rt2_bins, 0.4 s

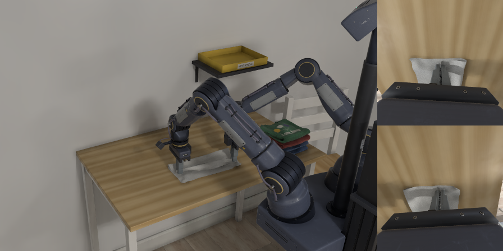R 474 77 18, 0 0 -100, -99 12 0, 2. L 510 324 16, 0 -1 -100, 99 -12 0, 2. Base. Camera -737 1049 985, 75 -46 -47, -51 -86 2

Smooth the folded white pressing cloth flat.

0 125 128 128 129 129 128 216 125 128 127 128 128 128 224 128 128 128
